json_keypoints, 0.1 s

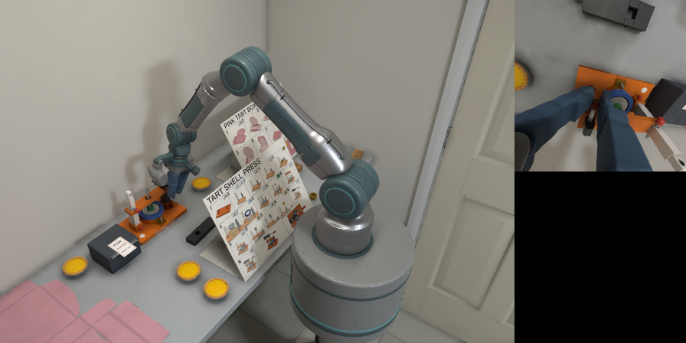R 641 -133 109, 20 12 -97, 33 93 18, 12. Base. Camera -8 939 1119, 24 -76 -60, -96 -30 0
{"arm": {"points": [616.4, -146.6, 225.3, 635.3, -147.3, 105.8, 645.7, -118.0, 111.4]}, "base": [0.0, 0.0, 0.000]}

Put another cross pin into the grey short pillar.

{"arm": {"points": [624.6, -149.2, 224.6, 642.3, -155.8, 104.1, 656.6, -115.2, 112.0]}}
